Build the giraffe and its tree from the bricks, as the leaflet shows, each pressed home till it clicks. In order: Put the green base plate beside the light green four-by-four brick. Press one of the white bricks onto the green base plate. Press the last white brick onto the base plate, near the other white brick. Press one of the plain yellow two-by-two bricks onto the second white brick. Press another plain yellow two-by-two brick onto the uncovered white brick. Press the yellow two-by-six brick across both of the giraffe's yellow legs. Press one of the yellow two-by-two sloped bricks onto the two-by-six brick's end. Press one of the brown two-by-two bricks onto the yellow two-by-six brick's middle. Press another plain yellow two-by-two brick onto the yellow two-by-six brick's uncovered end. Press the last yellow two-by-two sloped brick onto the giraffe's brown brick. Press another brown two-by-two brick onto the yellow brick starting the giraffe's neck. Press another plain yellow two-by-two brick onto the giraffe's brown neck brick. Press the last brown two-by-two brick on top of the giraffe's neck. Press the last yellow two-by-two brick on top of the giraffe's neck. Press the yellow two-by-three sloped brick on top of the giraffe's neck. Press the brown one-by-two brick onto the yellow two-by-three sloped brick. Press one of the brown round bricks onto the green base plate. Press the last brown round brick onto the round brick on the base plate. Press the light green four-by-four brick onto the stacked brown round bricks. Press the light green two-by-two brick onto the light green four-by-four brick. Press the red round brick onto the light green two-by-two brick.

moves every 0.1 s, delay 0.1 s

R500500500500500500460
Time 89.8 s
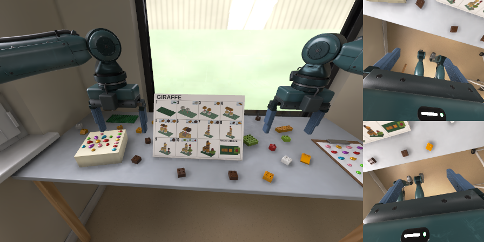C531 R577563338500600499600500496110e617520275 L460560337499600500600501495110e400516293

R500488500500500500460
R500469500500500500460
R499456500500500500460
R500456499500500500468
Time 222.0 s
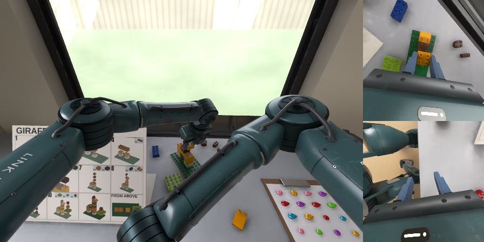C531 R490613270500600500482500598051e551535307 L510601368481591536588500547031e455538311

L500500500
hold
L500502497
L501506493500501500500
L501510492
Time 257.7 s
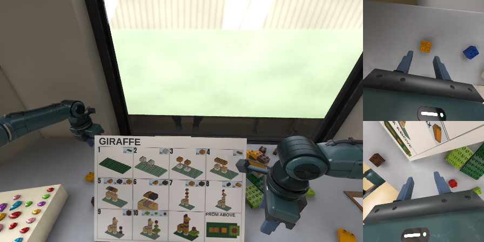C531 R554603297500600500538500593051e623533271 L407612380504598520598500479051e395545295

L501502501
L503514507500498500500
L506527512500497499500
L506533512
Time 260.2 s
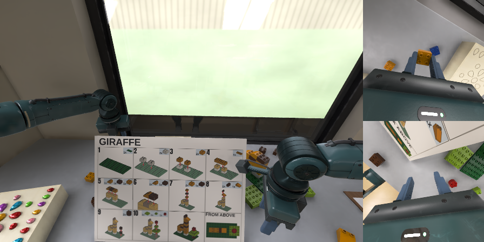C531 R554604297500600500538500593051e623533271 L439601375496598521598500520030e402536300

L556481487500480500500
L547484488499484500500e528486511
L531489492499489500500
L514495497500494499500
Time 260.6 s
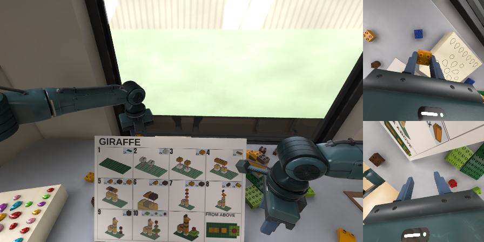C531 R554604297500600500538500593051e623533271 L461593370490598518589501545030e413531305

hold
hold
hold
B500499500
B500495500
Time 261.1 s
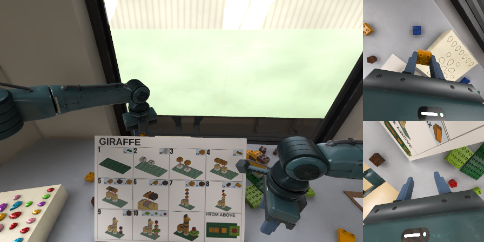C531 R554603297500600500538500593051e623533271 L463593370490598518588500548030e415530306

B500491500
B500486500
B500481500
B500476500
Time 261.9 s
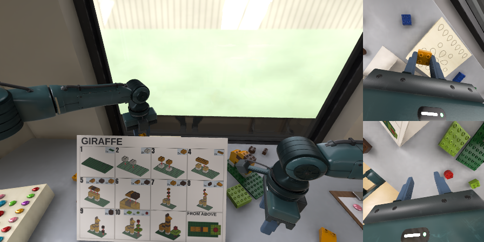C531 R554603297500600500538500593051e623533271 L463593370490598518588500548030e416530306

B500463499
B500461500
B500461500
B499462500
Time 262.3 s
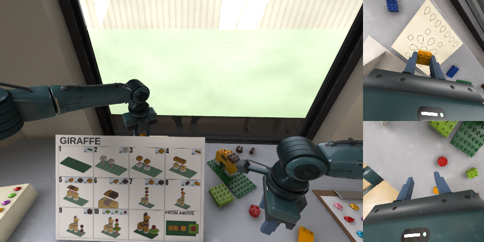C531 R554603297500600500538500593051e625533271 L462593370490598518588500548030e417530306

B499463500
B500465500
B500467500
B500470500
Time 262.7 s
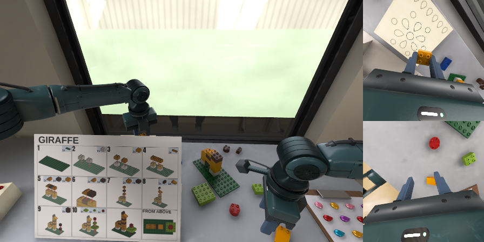C531 R554603297500600500538500593051e623533272 L462593370490598518588500548030e415530306

B500474500
B500477500
B500481500
B500486499
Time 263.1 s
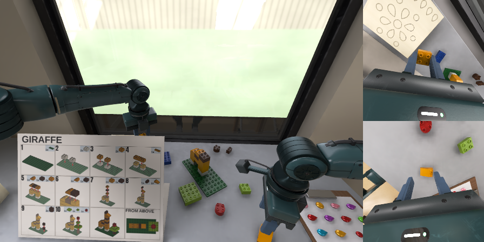C531 R554603297500600500538500593051e623533271 L462593370490598518588500548030e415530306

B500491499
B500495500
hold
hold
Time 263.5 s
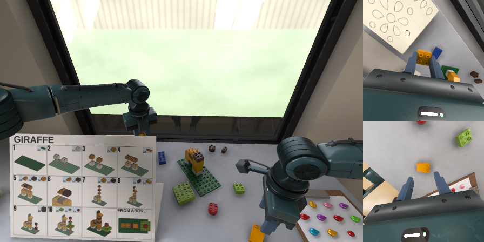C531 R554603297500600500538500593051e623533271 L462593370490598518588500548030e415530306

L518498495
L538496490
L553495485
L558495484e537494509
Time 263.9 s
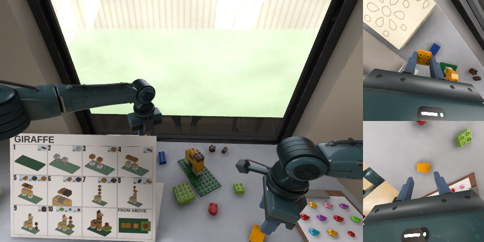C531 R554603297500600500538500593051e623533271 L470592368490598518588500548030e419529307

L561495483e542494508
L561494483e544495506
L560495483e545499504
L557497484500501499500e545501502
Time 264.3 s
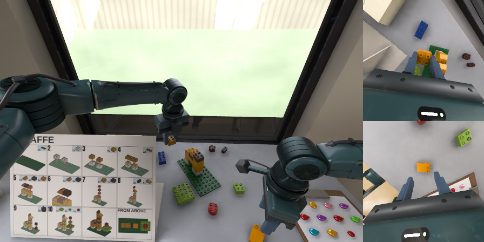C531 R554603297500600500538500593051e623533271 L494590360490598518588500548030e436527310

L549504487e541503500
L537509490e532506499
L520507494500500500500
hold
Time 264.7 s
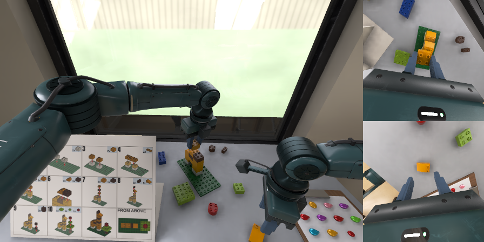C531 R554603297500600500538500593051e623533271 L515591355490598518588500547030e453528311

hold
hold
L503506501
L506512502500501500500
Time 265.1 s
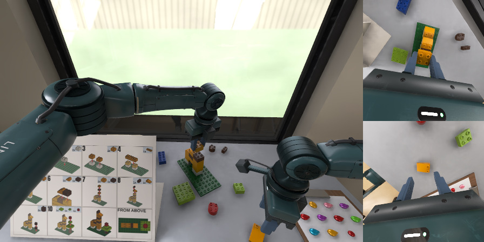C531 R554603297500600500538500593051e623533271 L517591354490598518588500547030e455529310

L505514502
L501512501
L500510500
L500508499
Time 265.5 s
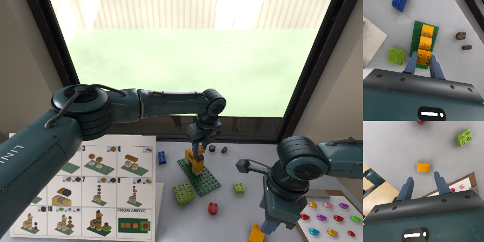C531 R554603297500600500538500593051e623533271 L518596354491598518589500546030e457532311

L500506500
L500506500
L500508500
L500512500
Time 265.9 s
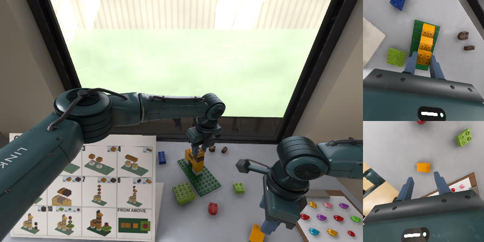C531 R554603297500600500538500593051e623533271 L518599354491598518589500546030e457533311

L500516500
L500519500
L500520500
L500519500
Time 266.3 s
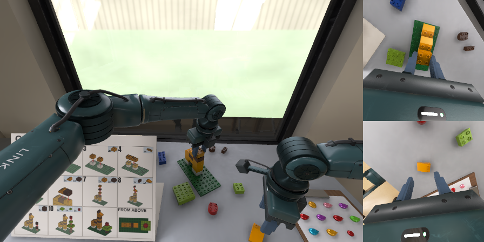C531 R554603298500600500538500593051e623534272 L519599355490598520589499546030e457534312

L500513500
L500507500
L500505500
hold
hold
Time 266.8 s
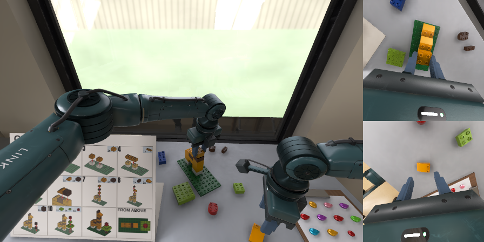C531 R554603297500600500538500593051e623533272 L518599355490598519589500546030e457534311

L501500500
L501495500
hold
L500498500
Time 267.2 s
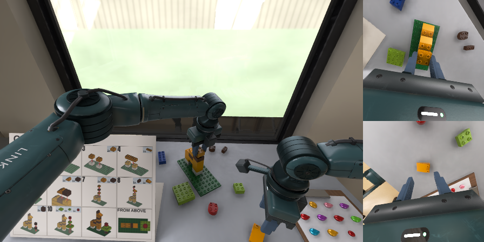C531 R554603297500600500538500593051e623533271 L519598354491598518589500546030e457534311

L500504500
L500506501
L500509500e501501500
L500512500
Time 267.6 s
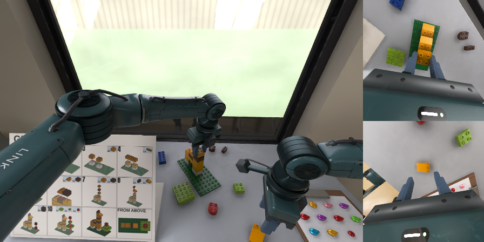C531 R554603297500600500538500593051e623533271 L519599355491598518589500546030e457534311

L500515499
L500516499
L500516499
L500515499
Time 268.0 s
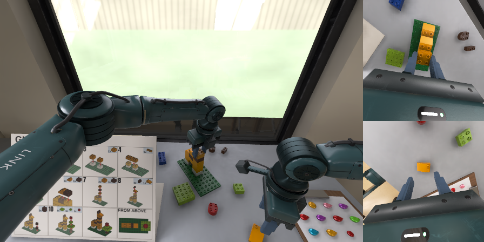C531 R554604298500600500538500593051e623534272 L519601355491598519589500546030e458535312

L500509499
L500503499
L500501499
hold
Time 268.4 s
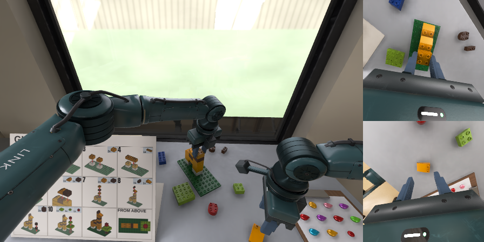C531 R554604297500600500538500593051e623533271 L519600355490598519589500546030e457534311

hold
L500501500
L500501500500500500521
hold
hold
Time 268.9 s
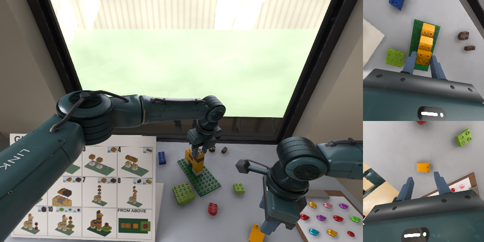C531 R554604297500600500538500593051e623533271 L519600354490598519589500546039e457534311

hold
R497500499 L500497500
R480502494501498501500 L500485500
R461504489501495503500 L500469500
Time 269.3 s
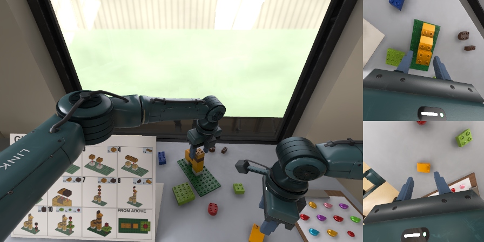C531 R553604297500600500538500593051e623533272 L519600354490598519589500546051e457534311

R446505484501493504500 L499453500e497474495
R438505481501492504500 L496441500500501500500e496469494
R435504480501492505500 L484439500500503500500e484469494
R435505480501492505500 L469446499500505500500e469472495
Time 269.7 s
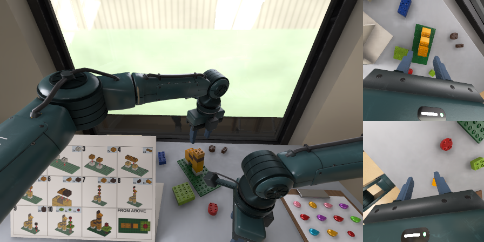C531 R530606290495600502528500596051e609533288 L517579354491598519589500545051e456525309

R434505481501492505500 L450463498500506500500e450478495
R434505481501492505500 L438481497500508500500e437488494
R435505480501492505500 L431494497499508500500e432497491
R436505480501492505500 L431499497499508500500e436502487
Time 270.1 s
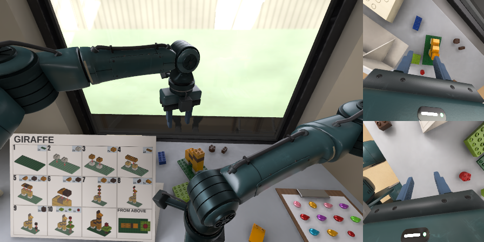C531 R503608282489599502517500599051e583535303 L496565353493598520593499536051e437516307

R436505480501492505500 L431502497500508501500e438506482
R438506481500492505500 L431502497500508501500e442508478
R446508484500493505500 L430501497500508500500e445509474
R457509487500494504500 L430501497499508500500e449512471
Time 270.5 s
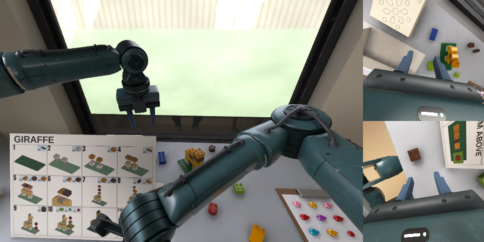C531 R477610273482598501505500600051e555540307 L467566352495598521597500525051e410518300

R477507493 L432501497500508501500e455512469
R492503498 L430501497500508501500e458513466
L430500496500508501500e463514466
L430501496499508501500e468513466
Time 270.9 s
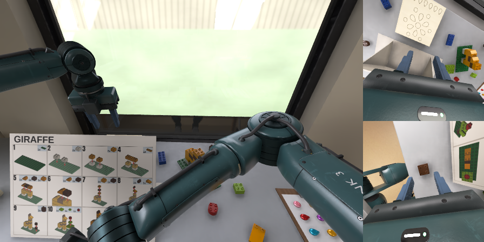C531 R469612271480598500501500600051e544543306 L437566351498598521599499513051e390523287

L431501497500508500500e474513469
L431501497500508500500e478512470
L431501496500508501500e482511472
L432501496500508501500
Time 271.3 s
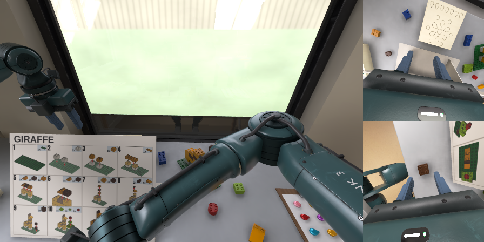C531 R469612271480598500501500600051e545543306 L408566350501598521600499501051e378528273

L431501497500508501500
L431501497500508501500
L429501497500509501500
L431504496500509501500
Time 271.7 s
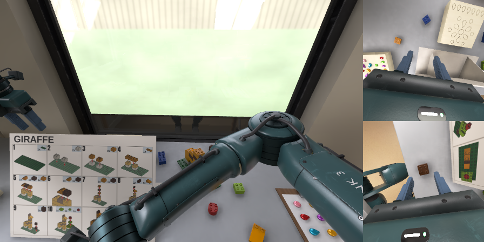C531 R469612271480598500501500600051e545543306 L379566349503598521599499489051e373532265

L434513496500508501500e500500504
L442526497500507501500
L459544498500506501500
L476559500500504501500
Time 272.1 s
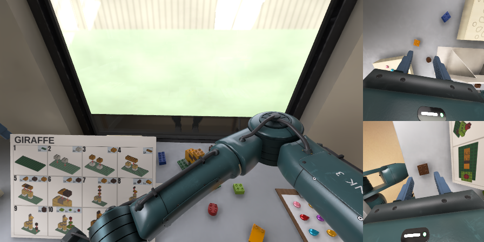C531 R469613271480598500501500600051e545543306 L353574347505598520598499478051e373534265

L490567501500502501500
L497569500500502501500
L500561500
L500548500
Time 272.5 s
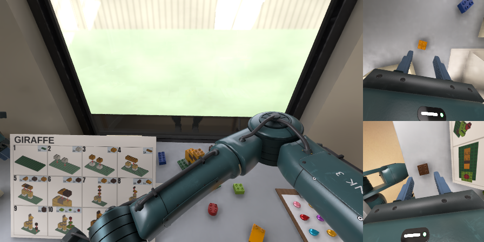C531 R469613271480598500501500600051e545543306 L349602347505598520597500474051e373542266

L500528500e501505504
hold
L501499501
hold
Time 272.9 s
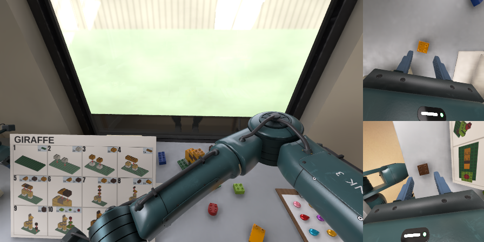C531 R469613271480598500501500600051e545543306 L349612347505598520597500474051e374545267

L500500500
hold
R498508500
R494524501500499500500
R492533501
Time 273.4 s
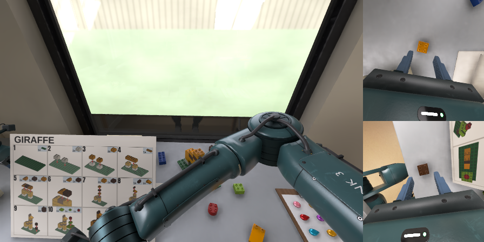C531 R468614271480598500501500600051e544544306 L349612347505598520597500474051e374545267

R492533501
R495523500
R498511500
hold
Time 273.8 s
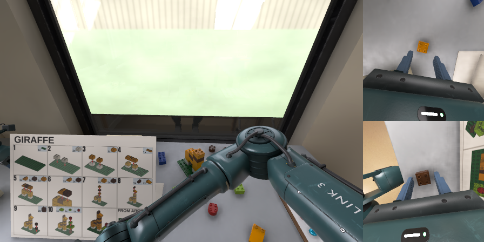C531 R465626271480598500500500600051e541551305 L349612347505598520597500474051e374545267

hold
hold
R500499500500500500460
R500500500500500500460
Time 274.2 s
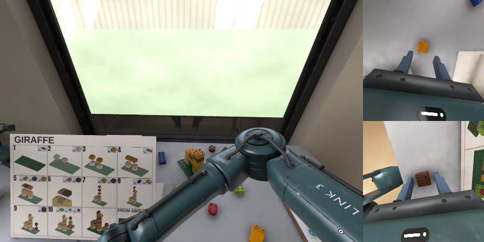C531 R465627271479598500501500600051e541552305 L349612347505598520597500474051e374545267

R500500500500500500460
R500500500500500500463
hold
hold
